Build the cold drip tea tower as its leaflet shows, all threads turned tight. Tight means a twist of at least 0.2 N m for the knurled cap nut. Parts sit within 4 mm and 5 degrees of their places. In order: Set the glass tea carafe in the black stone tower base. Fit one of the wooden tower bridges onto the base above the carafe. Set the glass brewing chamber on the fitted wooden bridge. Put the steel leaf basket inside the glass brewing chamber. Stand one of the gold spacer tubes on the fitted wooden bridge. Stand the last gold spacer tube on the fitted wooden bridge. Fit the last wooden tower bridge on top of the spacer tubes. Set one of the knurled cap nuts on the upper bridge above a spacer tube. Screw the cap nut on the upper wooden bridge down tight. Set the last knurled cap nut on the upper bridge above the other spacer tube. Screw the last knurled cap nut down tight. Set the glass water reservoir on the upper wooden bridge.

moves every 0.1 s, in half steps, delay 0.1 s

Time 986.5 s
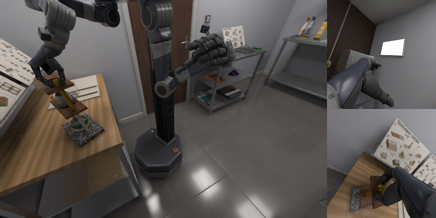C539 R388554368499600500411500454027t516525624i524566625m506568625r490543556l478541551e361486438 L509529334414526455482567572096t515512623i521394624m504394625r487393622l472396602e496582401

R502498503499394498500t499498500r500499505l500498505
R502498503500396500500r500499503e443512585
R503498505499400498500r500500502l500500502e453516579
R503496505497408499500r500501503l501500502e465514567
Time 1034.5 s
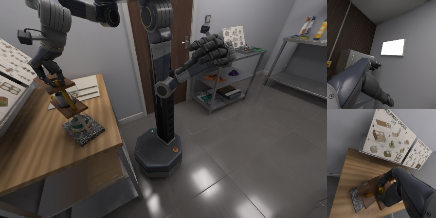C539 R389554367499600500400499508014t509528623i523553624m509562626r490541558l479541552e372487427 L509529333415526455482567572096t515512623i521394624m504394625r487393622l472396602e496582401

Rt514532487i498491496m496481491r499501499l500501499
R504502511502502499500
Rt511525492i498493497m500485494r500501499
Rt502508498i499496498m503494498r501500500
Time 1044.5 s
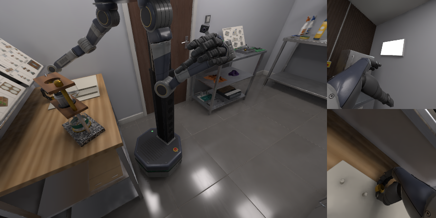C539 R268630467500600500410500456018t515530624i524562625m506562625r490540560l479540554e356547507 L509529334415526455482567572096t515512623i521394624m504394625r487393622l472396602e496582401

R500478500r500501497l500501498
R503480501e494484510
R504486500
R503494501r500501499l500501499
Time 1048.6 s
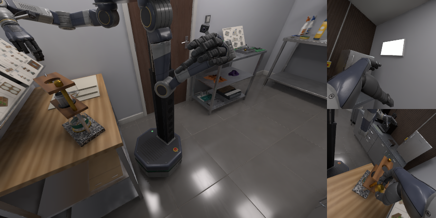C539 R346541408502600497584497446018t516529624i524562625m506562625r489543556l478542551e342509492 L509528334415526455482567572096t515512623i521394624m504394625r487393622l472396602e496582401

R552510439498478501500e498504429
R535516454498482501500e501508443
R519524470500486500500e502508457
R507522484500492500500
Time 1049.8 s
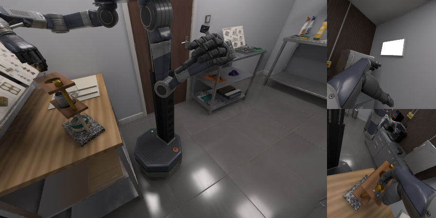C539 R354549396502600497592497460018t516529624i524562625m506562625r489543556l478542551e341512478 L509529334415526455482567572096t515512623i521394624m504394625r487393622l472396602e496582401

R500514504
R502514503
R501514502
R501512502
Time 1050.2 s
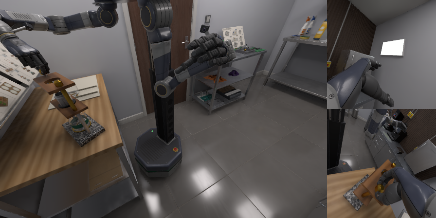C539 R354552396502600497592497460018t516529624i524562625m506562625r489543556l478542551e342514478 L509529334415526455482567572096t515512623i521394624m504394625r487393622l472396602e496582401

R501506502
R501502502t501517496
hold
hold
R501502502499522498500e498500524
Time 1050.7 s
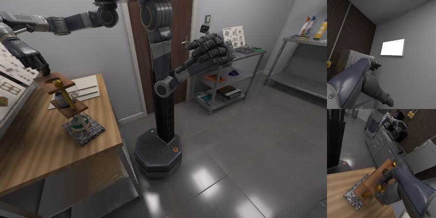C539 R354553396502600497591497458018t516529625i524562625m506562625r489543556l478542551e342515479 L509529334415526455482567572096t515512623i521394624m504394625r487393622l472396602e496582401

R501502502500546500500
R501502502500572500500
R501502502498594501500e503490584
R501502502498596501500e506468580
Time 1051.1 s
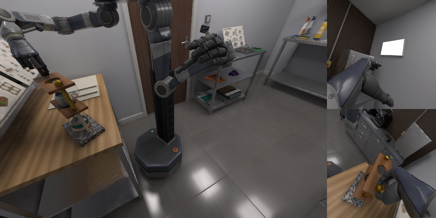C539 R354553396500600496560497420017t515529625i524562625m506562625r489543556l478542551e342514493 L509529334414526455482567572096t515512623i521394624m504394625r487393622l472396602e496582401

R500502500497588499500e507442559
R500502500499582498500
R500502500499576498500e508422518
R501502502498570501500e507442500
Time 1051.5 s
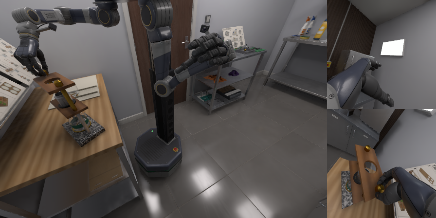C539 R354553396498600497502497400017t515529625i524561625m506562625r489543556l478542551e344499501 L509529334415526455482567572096t515512623i521394624m504394625r487393622l472396602e495582401

R501504502500572500500e498492485
R499504503500578500500e493508465
R499502503500582500500
R499502503500590500500
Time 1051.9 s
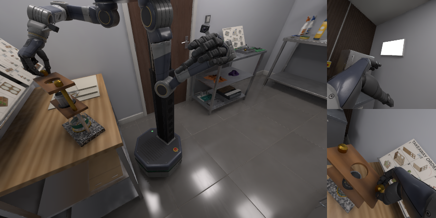C539 R354553396497600498447497415017t514529625i524561625m506562625r489543556l478542551e343497494 L509529334415526455482567572096t515512623i521394624m504394625r487393622l472396602e496582401

R499502503501600502500
R498502501501606502500e508484379
R499502503501606502500
R499504503501606502500t504518495e530478385
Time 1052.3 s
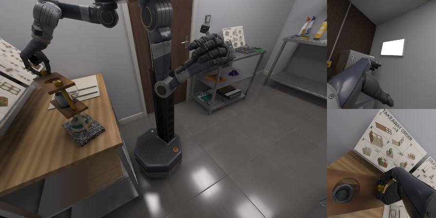C539 R354553396497600501403497476017t514529625i524561625m506562625r489543556l478542551e343494471 L509529334415526455482567572096t515512623i521394624m504394625r487393622l472396602e496582401

R500504504501604502500e543448396
R500502504501582502500e540454423
R500502504503554501500e530470452
R500500504502528499500
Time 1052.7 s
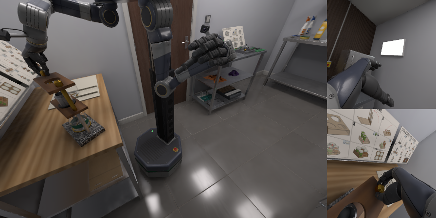C539 R354553397497600503407496536017t515529625i524561625m506562625r489543556l478542551e351485455 L509529334415526455482567572096t515512623i521394624m504394625r487393622l472396602e496582401

R500502504500510500500
hold
hold
R499502503500496500500t503514496i498493498m500494498
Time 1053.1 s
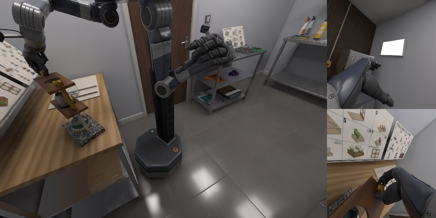C539 R354553397497600503408496540017t515529625i524561625m506562625r489543556l478542551e351485454 L509529334415526455482567572096t515512623i521394624m504394625r487393622l472396602e496582401

R499502503500490500500t501506499i499497499m500498499e500492504
R500502504500470500500t500499500i500501500m500501500e497486518
R500502504502446499500t500498500i500502500m500502500
R500502504501424497500t499497500i500503500m500503500
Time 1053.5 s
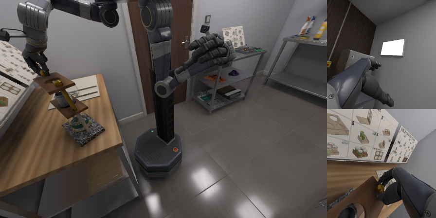C539 R354553397497600503402496518022t515526625i524563625m506563625r489543556l478542551e350483458 L509529334415526455482567572096t515512623i521394624m504394625r487393622l472396602e496582401

R502500503499406498500t499497500i500504500m500504500e467518589
R500498504499398498500t500495499i500506500m500506500r500498503l500499503e462544608
R500498504499398498500t500497499r500498506e467562617
R500498504497400499500i500503500m500503500r501498506l501497504
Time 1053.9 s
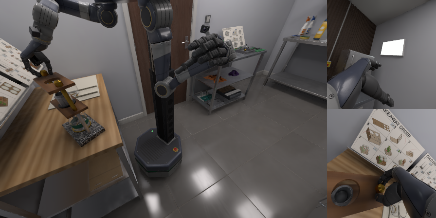C539 R354554397497600501416498447032t515522624i524569625m506569625r490541559l478541554e343490481 L509529334414526455482567572096t515512623i521394624m504394625r487393622l472396602e496582401

R502498503497404499500t500501500r500500502l501498503
R501498502499412498500r500500502l501499503
R500498500499418498500r500500502
R500498500499422498500l501500502
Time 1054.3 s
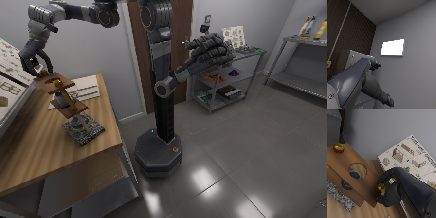C539 R354554397498600499469499405032t515523624i524570625m506570625r490540563l479539557e343498498 L509529334415526455482567572096t515512623i521394624m504394625r487393622l472396602e496582401

R500498500499426498500r500500502
R499498503499426498500r500500502l500500502e498548501 Le500498500
R499500503500420500500e495544484
R501500502500412500500
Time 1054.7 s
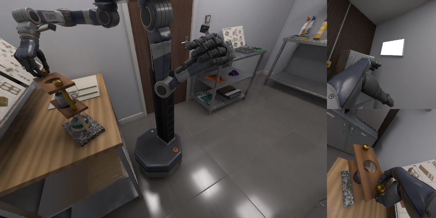C539 R354554397500600499526499403032t515523624i524570625m506570625r490540566l479539559e343508499 L509529334415526455482567572096t515512623i521394624m504394625r487393622l472396602e496582401

R503498501500406500500e493536437
R503500501501402502500
R502500499501398502500e499504408
R503500501501398502500
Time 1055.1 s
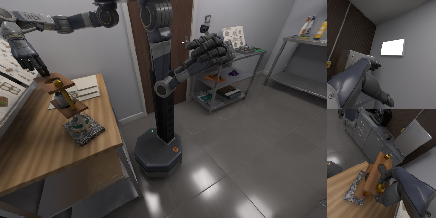C539 R354554397501600499584499446032t515523624i524570625m506570625r490540566l479539560e341514483 L509529334415526455482567572096t515512623i521394624m504394625r487393622l472396602e496582401

R503498501501408502500
R503498501501430502500e513486427
R501498502501456502500
hold
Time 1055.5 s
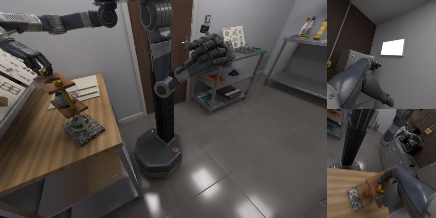C539 R354553396501600499600499497032t515523624i524570625m506570625r490540566l479539560e343512467 L509529334415526455482567572096t515512623i521394624m504394625r487393622l472396602e496582401

R500500504501496502500
hold
hold
hold
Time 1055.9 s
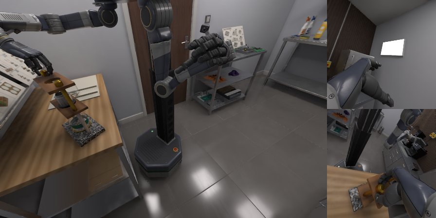C539 R354554397501600500600499499032t515523624i524570625m506570625r490540566l479539560e343511466 L509529334415526455482567572096t515512623i521394624m504394625r487393622l472396602e496582401

Rt500503500i500497500m500498500
Rt500505500i500495500m500495500
Rt500505500i500495500
Rt500505500i500495500m500495500
Rt500504500i500495500m500495500
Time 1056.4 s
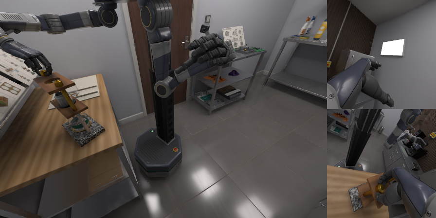C539 R354554397501600500600499499023t515527624i524565625m506566625r490540566l479539560e343511466 L509529334415526455482567572096t515512623i521394624m504394625r487393622l472396602e496582401

Rt500499500i500497500m500495500
Rt501505499i499497499m500498499
Rt501512497i499495498m500496498r500500498l500501498
Rt502519494i498493497m499494496r500500497l501500497
R499498503500518500500i499492498r500500497l501501497
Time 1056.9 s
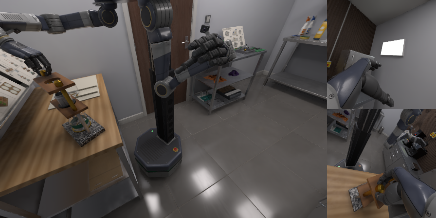C539 R354554397501600500600499499019t515529624i524563625m506563625r490540565l478539558e343511466 L509529334415526455482567572096t515512623i521394624m504394625r487393622l472396602e496582401

R502498503500540500500i499491498m500492497r500500497l501501497e491504540
R502498503498566501500r500500497
R502498503498590501500i498491497r500500497l500500498e489510592
R502498503500602500500r500500497l500500498
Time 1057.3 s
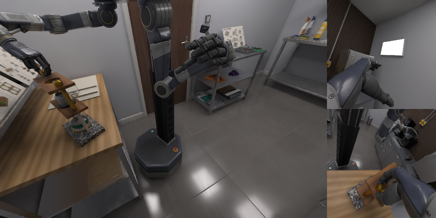C539 R354554397500600500592500462018t515530624i525563626m507563625r490540561l479540555e341513481 L509529334415526455482567572096t515512623i521394624m504394625r487393622l472396602e496582401

R502498503500604500500e500486591
R501498502497598499500t502517495r500501498l500501498
R501498502498592501500e507446563
R501498502500586500500e508422542
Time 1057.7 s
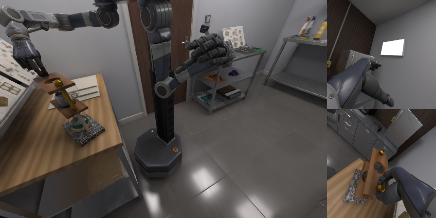C539 R354554397500600500540500408018t515530624i524563625m507563625r490541558l479541552e342507498 L509529334415526455482567572096t515512623i521394624m504394625r487393622l472396602e496582401

R501498502500578500500m499492497r500501498l500501499
R503500501500572500500e507442500
R503500501500574500500e499486487
R501498502500578500500r499502499e494502471
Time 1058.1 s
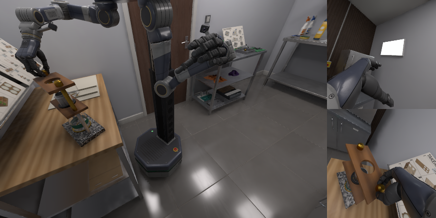C539 R354554397499600500483500402018t514530624i524563625m506563625r490542556l478542551e344496499 L509529334415526455482567572096t515512623i521394624m504394625r487393622l472396602e496582401

R501500502500582500500
R501500502500588500500
R501498502500596500500e502474406
R500500500500602500500
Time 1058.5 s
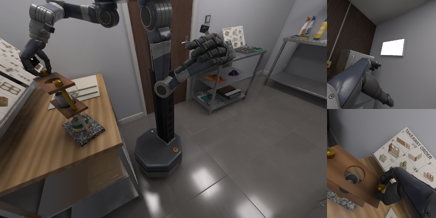C539 R354554397500600500427500432018t515530624i524563625m506563625r490543556l478542551e343492484 L509529334415526455482567572096t515512623i521394624m504394625r487393622l472396602e496582401

R500500500501604502500e515490384
R500500500501606502500e524496386
R500500500500604500500e532484400
R501500502502584499500e532474428
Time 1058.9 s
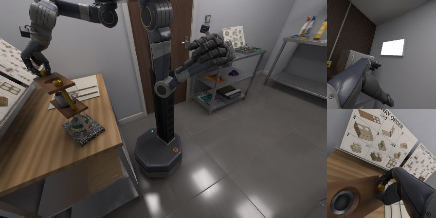C539 R354554396499600500400499504018t514530624i524562625m506563625r490543556l478542551e347489461 L509529334415526455482567572096t515512623i521394624m504394625r487393622l472396602e496582401

R499498503502556499500e525478453
R499498503499530498500
hold
R499498503500502500500
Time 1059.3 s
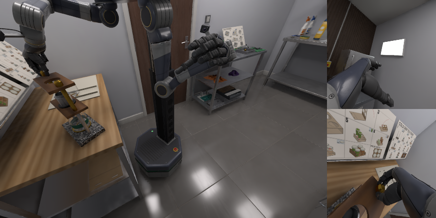C539 R354554396499600500408499540018t514530624i524562625m506563625r490543556l478542551e350487455 L509529334415526455482567572096t515512623i521394624m504394625r487393622l472396602e496582401

hold
Rt503515496i499493498m500493497
R501498502499498498500t501506499i499497499m500497499
R501498502499492498500t500499500i500501500m500501500e500492504
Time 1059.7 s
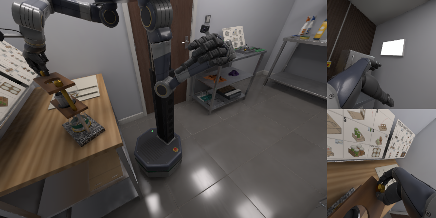C539 R354554396499600501408499540018t514529624i524562625m506563625r490543556l478542551e350487455 L509529334415526455482567572096t515512623i521394624m504394625r487393622l472396602e496582401

R501500502500474500500t500498500i500502500m500502500e497488515
R501500502500452500500t500497500i500503500m500503500
R502500503500428500500t500497500i500504500m500504500e483484559
R500498504500408500500t500496500i500505500m500505500r500498504l501498502e473504583
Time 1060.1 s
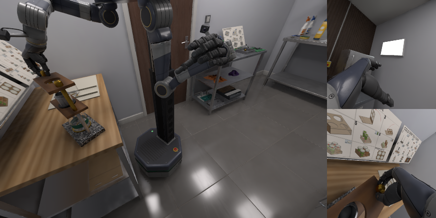C539 R354554396500600501401500514024t514526624i524565625m506566625r490543556l478542551e348484463 L509529334414526455482567572096t515512623i521394624m504394625r487393622l472396602e496582401

R501498506500400500500t501497500i500504500l500499503
R501500506499398498500r500498507l501498506e470554611
R500500504499400498500
R499500503499402498500r500500504l500500503
